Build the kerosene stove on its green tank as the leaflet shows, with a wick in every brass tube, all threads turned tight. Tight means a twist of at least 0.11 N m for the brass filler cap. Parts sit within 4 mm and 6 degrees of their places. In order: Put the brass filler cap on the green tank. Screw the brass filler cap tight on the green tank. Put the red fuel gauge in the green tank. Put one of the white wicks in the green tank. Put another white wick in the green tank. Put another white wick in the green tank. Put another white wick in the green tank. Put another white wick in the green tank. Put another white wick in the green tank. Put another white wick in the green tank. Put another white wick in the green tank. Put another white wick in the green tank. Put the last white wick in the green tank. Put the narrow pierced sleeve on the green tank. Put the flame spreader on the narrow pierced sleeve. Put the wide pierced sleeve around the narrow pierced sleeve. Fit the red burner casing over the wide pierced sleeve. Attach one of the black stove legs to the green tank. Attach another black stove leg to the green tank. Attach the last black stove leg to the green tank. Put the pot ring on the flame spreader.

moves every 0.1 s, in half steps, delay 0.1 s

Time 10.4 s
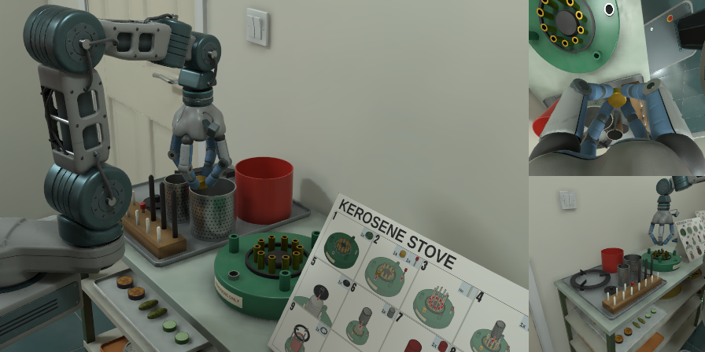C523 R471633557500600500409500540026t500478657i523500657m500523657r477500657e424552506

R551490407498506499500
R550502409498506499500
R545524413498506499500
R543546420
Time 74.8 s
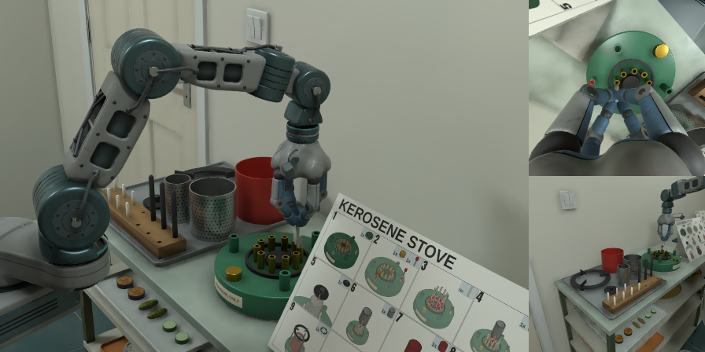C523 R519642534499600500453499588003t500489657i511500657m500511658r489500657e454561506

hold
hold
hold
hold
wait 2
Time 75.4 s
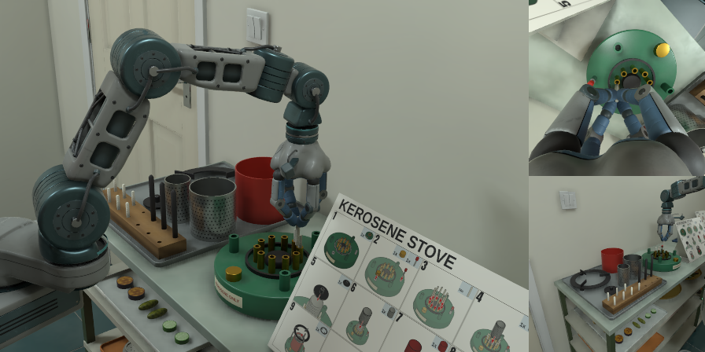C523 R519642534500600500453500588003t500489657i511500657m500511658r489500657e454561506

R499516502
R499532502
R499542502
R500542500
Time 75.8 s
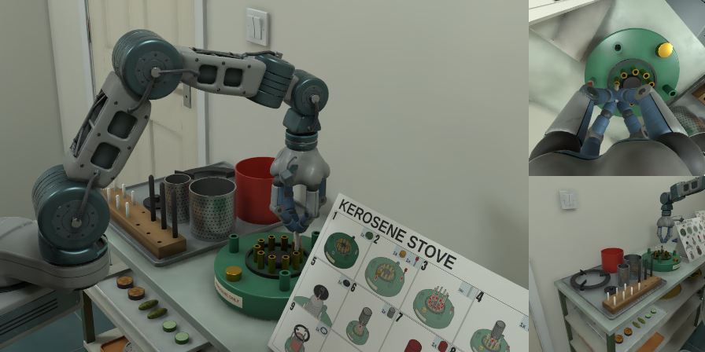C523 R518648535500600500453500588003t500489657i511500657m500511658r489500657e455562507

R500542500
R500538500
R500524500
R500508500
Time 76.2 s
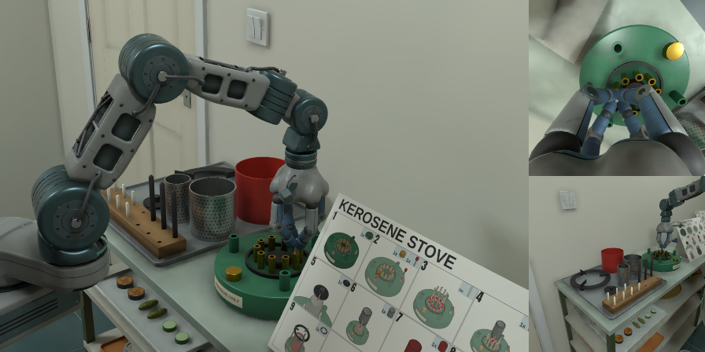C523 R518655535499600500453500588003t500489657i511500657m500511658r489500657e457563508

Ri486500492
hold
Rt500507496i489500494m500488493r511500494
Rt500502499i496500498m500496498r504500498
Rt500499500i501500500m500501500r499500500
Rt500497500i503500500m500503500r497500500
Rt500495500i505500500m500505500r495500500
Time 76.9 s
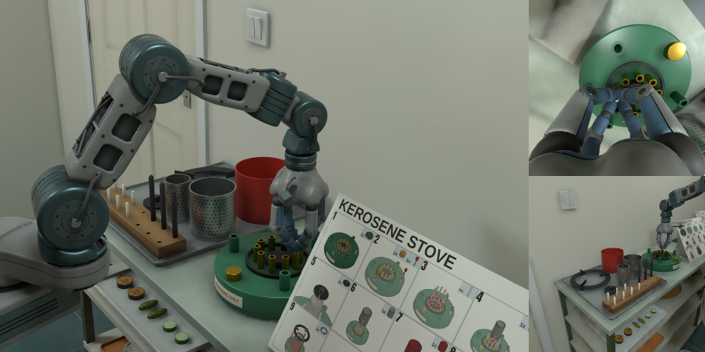C523 R518655535500600500453500588006t500487657i513500658m500512658r487500658e457564508

Rt500494500i506500500m500507500r494500500
Rt500497500i504500500m500505499r496500500
Rm500502499
hold
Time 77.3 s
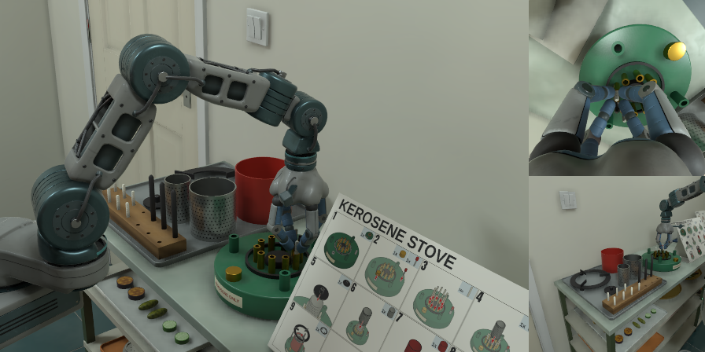C523 R518655535500600500453500588017t500482657i517500657m500518658r482500658e457564508

hold
hold
hold
R499474502
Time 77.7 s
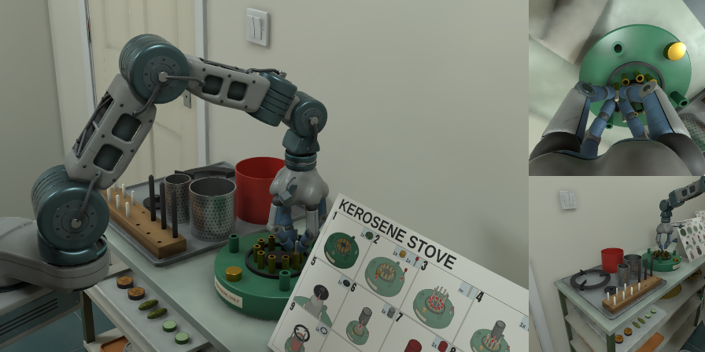C523 R518655535500600500453500588016t500483657i518500657m500518657r482500658e457564508

R493446503
R472432517e467482492
R448436535
R426458552
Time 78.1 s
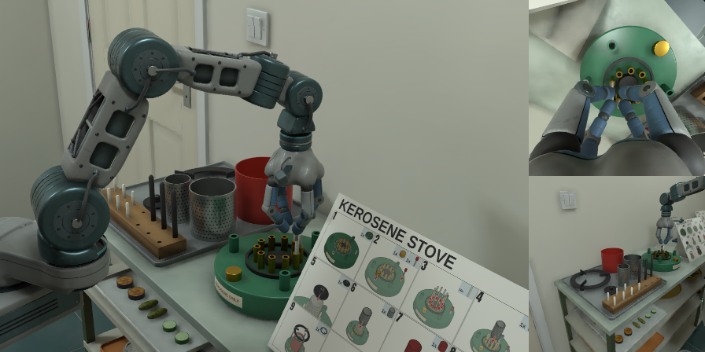C523 R513643538500600500453500588016t500483657i518500657m500518657r482500658e450560507

R410484561
R406496563
R406496563
R406498563
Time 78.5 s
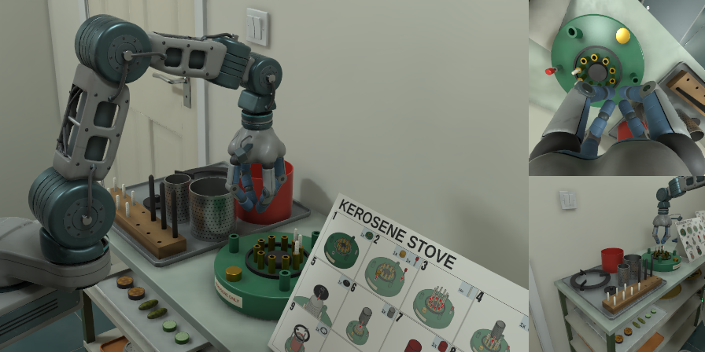C523 R496641550501600500453500588016t500483657i518500657m500518657r482500658e442556507

R405498565499500502500
R405496565
R406496563
R406496563
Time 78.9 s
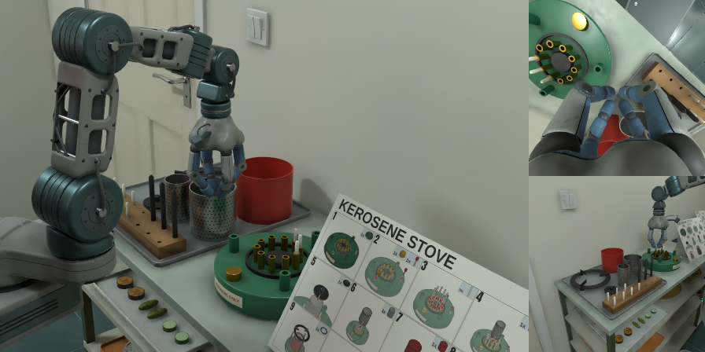C523 R475640563501600500453501588016t500483657i518500657m500518657r482500658e433553509

R408496564
R407498566
R405498565
R406496563
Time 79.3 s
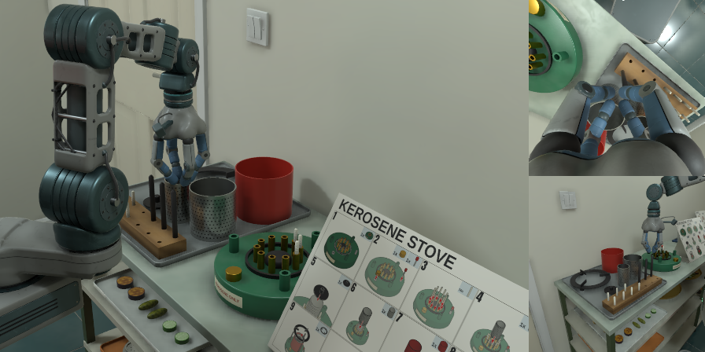C523 R455639577500600500453501588016t500483657i518500657m500518657r482500658e429552513

R406496563
R406500563
R409506562
R419530554
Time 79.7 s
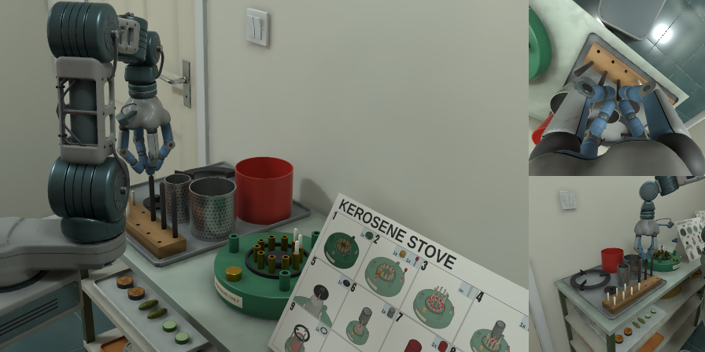C523 R433639592500600500453501588016t500483657i518500657m500518657r482500658e427553524

R433556544e492512552
R459566526e495516544
R483560511
R498536503
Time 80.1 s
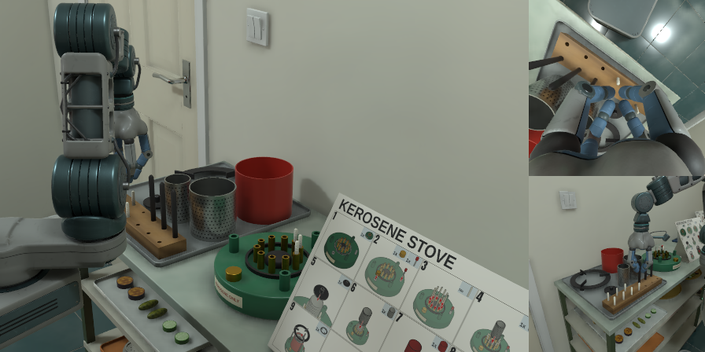C523 R423652598500600499453501588016t500483657i518500657m500518657r482500658e425555534

hold
hold
hold
hold
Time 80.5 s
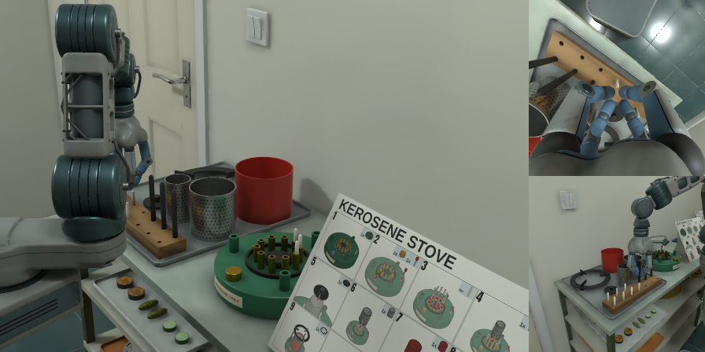C523 R423653598500600500453500588016t500483657i518500657m500518657r482500658e425555534

R500500500
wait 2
R500518500
R500536500
R500548500
R500550500
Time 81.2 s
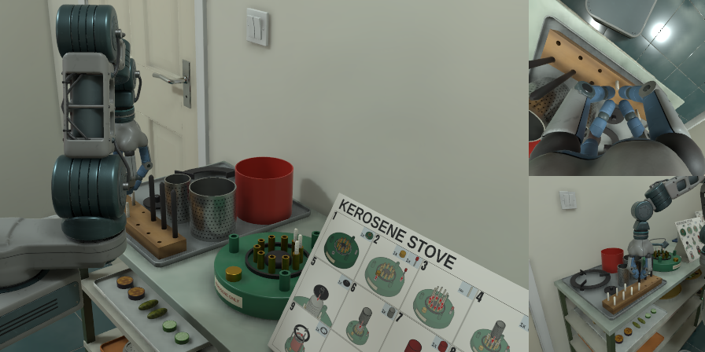C523 R423657599500600500453500588016t500483657i518500657m500518657r482500658e425556536

R501544498
R501534498
R500518500
hold
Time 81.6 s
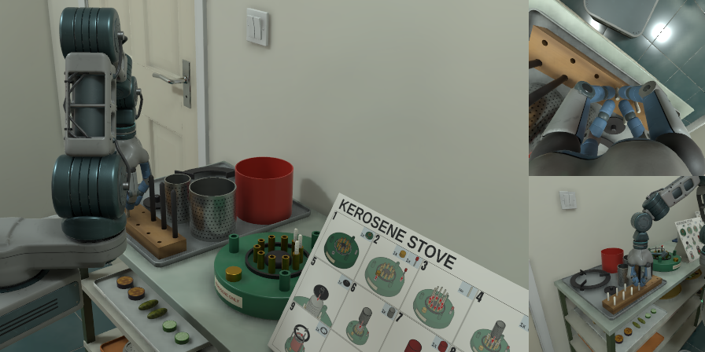C523 R423666599500600500453500588016t500483657i518500657m500518657r482500658e425558541

hold
hold
Rt500504500i495500500m500496500r505500500
hold
Rt500505500i495500500m500496500r505500500
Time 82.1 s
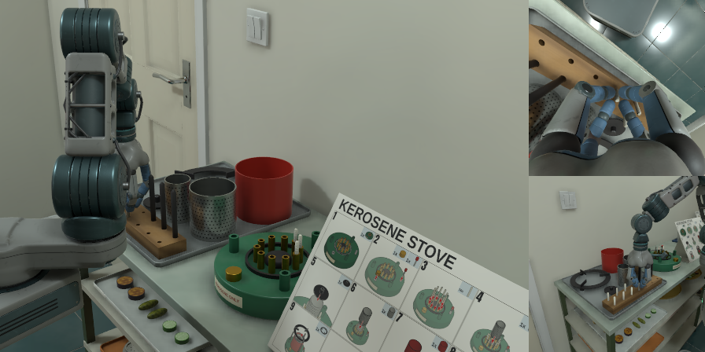C523 R423667599500600500453500588015t500483657i517500657m500517657r483500658e425558541

Rt500505500i495500500m500496500r506500500
Rt500505500i495500500m500496500r506500500
Rt500505500i499500500m500495500r501500500
Rt500502498i495500497m500496498r505500497
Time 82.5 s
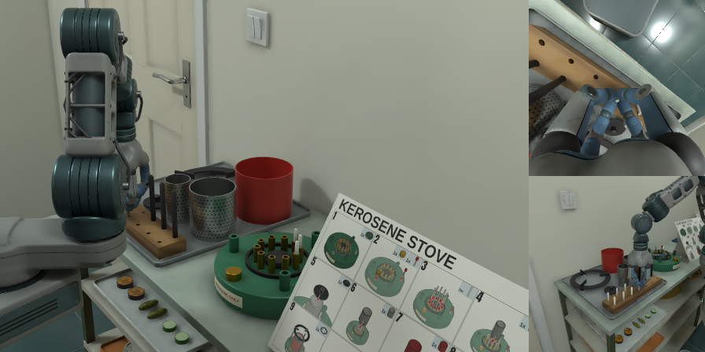C523 R423667599500600500453500588006t500489658i512500658m500513658r488500659e425558541

Rt500506496i489500494m500491494r511500493
Rt500509494i484500491m500485491r517500490
Ri484500491m500485491
Rt500509495m500486492
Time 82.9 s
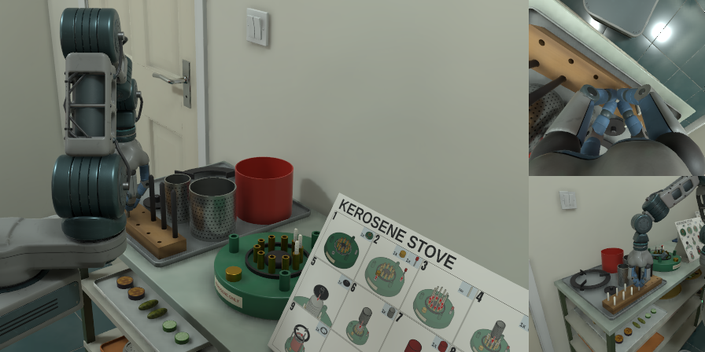C523 R423667599500600500453500588003t500490657i511500658m500512657r489500658e425558541

hold
hold
R500476500
R500448500
R501422498
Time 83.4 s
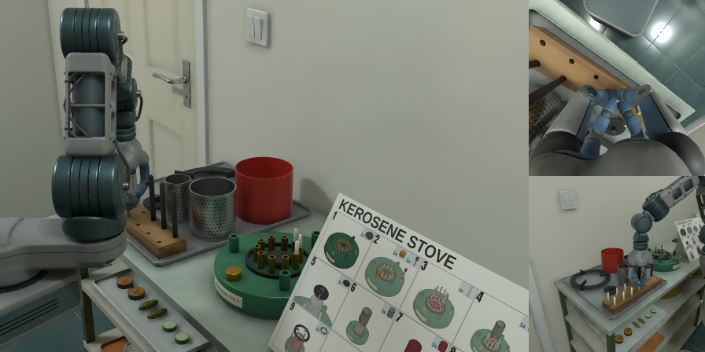C523 R423665599500600500453500588003t500490657i511500657m500512657r489500657e425558540

R503406499
R509398497
R519396489
R538404479498502499500
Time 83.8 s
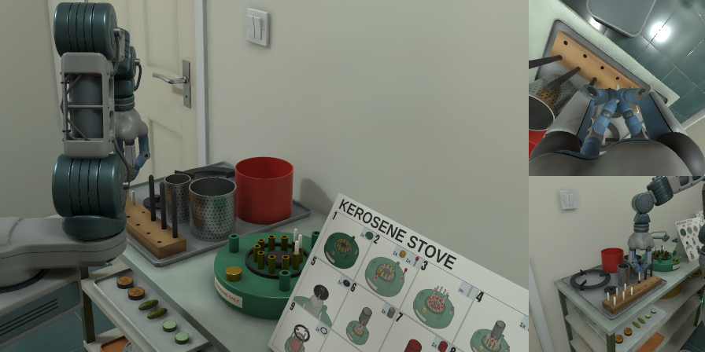C523 R424646598500600500453500588003t500490657i511500657m500512657r489500657e426554531

R559418469498504499500
R577444459500508500500
R590466454500512500500
R595488450498512499500
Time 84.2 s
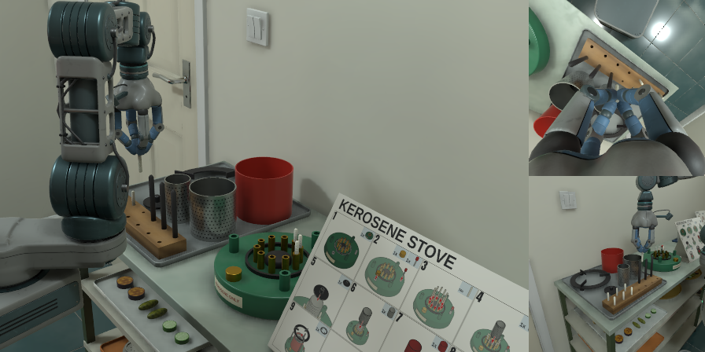C523 R437628591500600501457499590003t500490657i511500657m500512657r489500657e427552519

R598502449498510499500
R598510449498510499500
R596512448500510500500
R596512448500510500500
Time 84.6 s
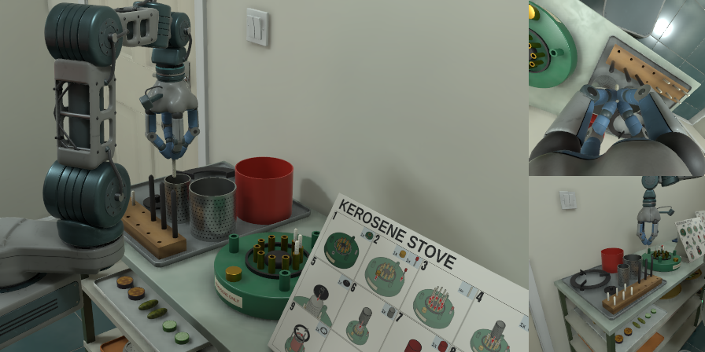C523 R458629580500600500464500593003t500490657i511500657m500512657r489500657e430553514

R596510448499510497500e527508489
R597510451499510497500e529510493
R596510448501510498500
R597510451500510500500
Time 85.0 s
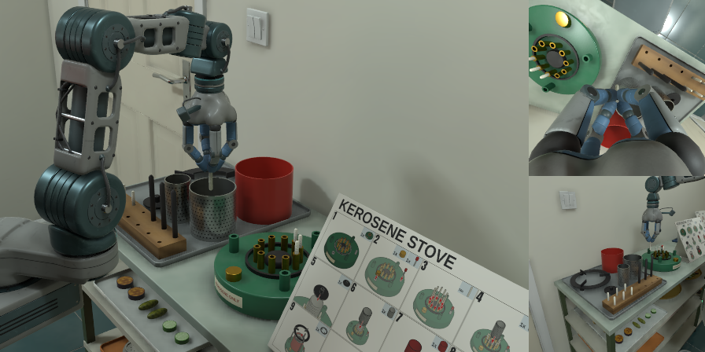C523 R476630570500600500471500596003t500490657i511500657m500512657r489500657e434554513

R595510450498510499500
R595512450499508497500
R594512452501508498500
R588518453501510498500
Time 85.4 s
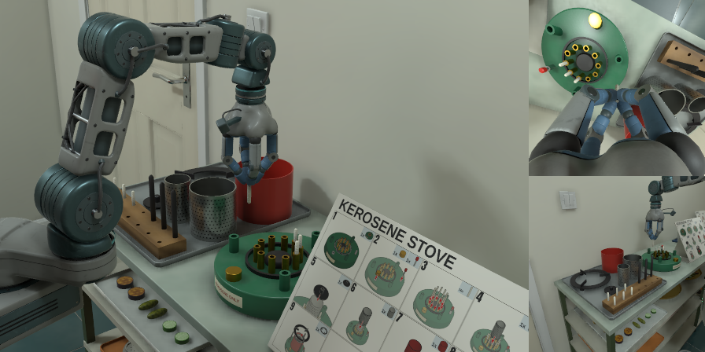C523 R497633559500600500477500597003t500490657i511500657m500512657r489500657e443556514

R577528459499510497500
R547538476
R519542493
R503528499
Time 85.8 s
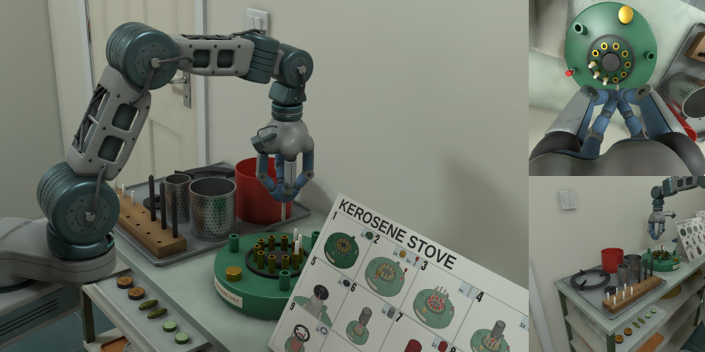C523 R513639551500600500483500599003t500490657i511500657m500512657r489500657e452560514

R497510501500500500500
hold
hold
hold
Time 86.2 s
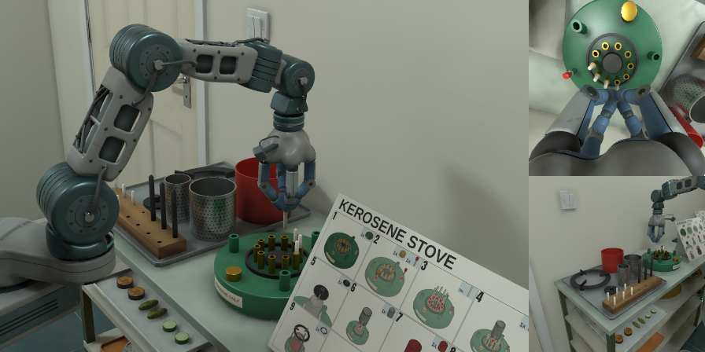C523 R513642551500600500483500599003t500490657i511500657m500512657r489500657e453561515

hold
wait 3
R500516500
R500534500
R500542500
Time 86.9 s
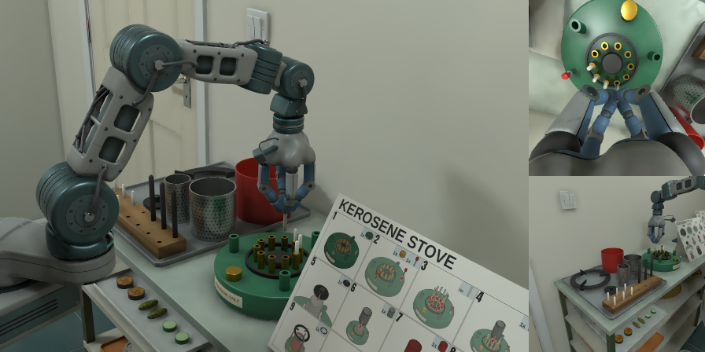C523 R513644551500600500483500599003t500490657i511500657m500512657r489500657e453561515

R500542500
R500542500
R500538500
R501524498
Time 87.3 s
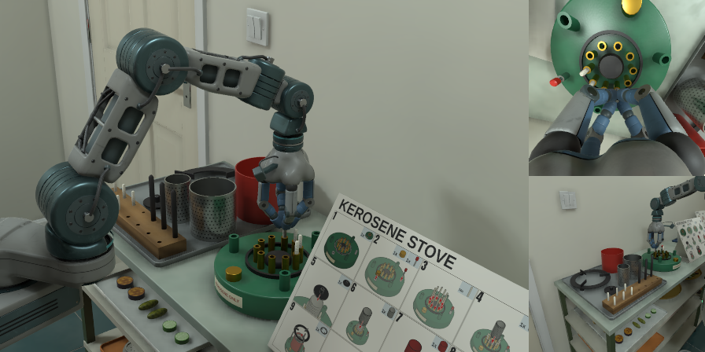C523 R513654551500600500483500599003t500490657i511500657m500512657r489500657e455563516

hold
hold
hold
Rt500506497i488500493m500489494r511500494
Rt500502499i496500498m500496498r504500498
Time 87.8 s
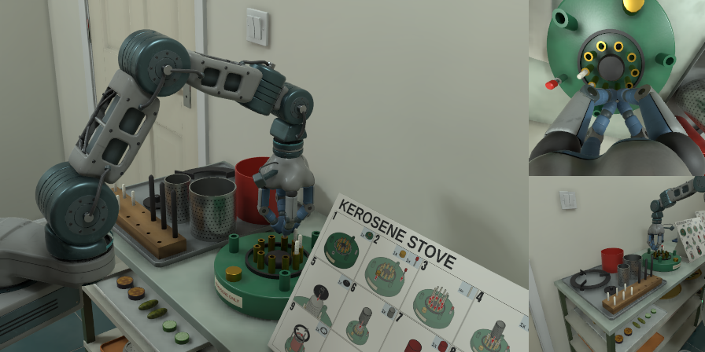C523 R513656551500600500483500599003t500490657i511500657m500512657r489500658e456563516

Rt500499500i501500500m500501500r499500500
Rt500497500i503500500m500503500r497500500
Rt500495500i505500500m500505500r495500500
hold
Rm500502500r496500500
Rt500498500i502500500m500501500
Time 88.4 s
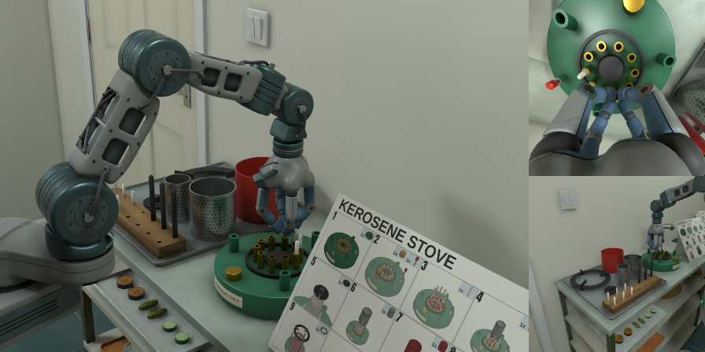C523 R513656551500600500483500599012t500485657i515500658m500516657r485500658e456563516

hold
hold
hold
hold
